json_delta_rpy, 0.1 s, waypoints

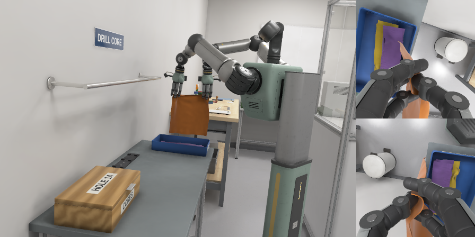R 556 -78 338, 6 -13 -99, -75 65 -13, 0, tips 0 -5 144, 23 -6 144, 0 10 150, -23 -5 144. L 688 74 336, 16 -1 -99, 75 -64 13, 0, tips 0 3 144, 23 7 143, 0 -12 150, -23 2 144. Base. Camera -808 1428 534, 72 -67 -17, -67 -74 7

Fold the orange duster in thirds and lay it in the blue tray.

{"right": {"position": {"x": -5.9, "y": 17.1, "z": -1.4}, "rotation": {"roll": -0.2, "pitch": 1.2, "yaw": -6.5}, "thumb": {"thumb_x": 0.0, "thumb_y": 11.5, "thumb_z": -5.9}, "index": {"index_x": 0.0, "index_y": 0.7, "index_z": 0.5}, "middle": {"middle_x": 0.0, "middle_y": -14.9, "middle_z": -6.0}, "ring": {"ring_x": 0.0, "ring_y": -0.5, "ring_z": -0.3}}, "left": {"position": {"x": 13.0, "y": 2.1, "z": -1.3}, "rotation": {"roll": 1.4, "pitch": 0.0, "yaw": -6.5}, "thumb": {"thumb_x": 0.0, "thumb_y": -11.2, "thumb_z": -6.1}, "index": {"index_x": 0.0, "index_y": -0.5, "index_z": 0.5}, "middle": {"middle_x": 0.0, "middle_y": 16.0, "middle_z": -6.9}, "ring": {"ring_x": 0.0, "ring_y": 0.9, "ring_z": -1.0}}, "base": {"forward": 0.6, "left": -0.5, "turn_left": -0.1}}
